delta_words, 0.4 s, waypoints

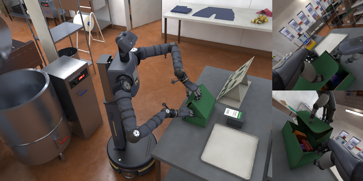R 299 1195 1114, 51 85 14, 82 -52 22, 17, tips 15 31 124, 21 63 125, 4 63 125, -13 63 121, -27 65 110. L 343 1092 1196, 18 96 -19, -66 26 70, 60, tips 15 -9 125, 21 -85 126, 4 -84 125, -12 -84 122, -27 -85 109. Base. Camera 2104, -5 63 77, 100 8 0

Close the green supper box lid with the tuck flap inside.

R right 1 down 12 tipleft 1 close 3t500500500i500493499m500501500r500499500 L right 6 down 35 near 2 tipnear 5 tipright 4 close 20t500493500i500504500m500504500r500506500l500506500 B500500500
